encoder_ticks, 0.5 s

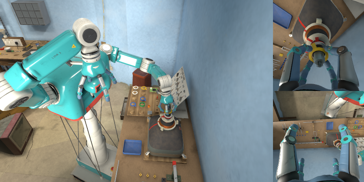R joints 133 68 -86 87 133 -114 -7, 365 -245 1418, 0 0 -100, 48 88 1, 126, tips 0 -73 123, 72 0 123, 0 72 123, -72 0 123. L joints 68 30 -50 78 -118 92 154, 572 128 1032, 22 -7 -97, -18 98 -11, 47, tips 0 30 122, 30 0 123, 0 -30 123, -31 0 123. Torso joints 536. Base. Camera 706 -630 1806, -33 70 -63, 91 42 -1
3565,2820,1073,3036,3557,757,1964,126,0,-73,123,72,0,123,0,72,123,-72,0,123,2827,2393,1475,2936,706,3091,3799,47,0,30,122,30,0,123,0,-30,123,-31,0,123,536,0,0,2048

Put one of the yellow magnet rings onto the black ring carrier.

3565,2821,1073,3035,3557,757,1963,126,0,-73,123,72,0,123,0,72,123,-72,0,123,2853,2363,1468,2850,732,3112,3757,33,0,25,121,21,2,120,0,-22,120,-22,2,121,536,0,0,2048
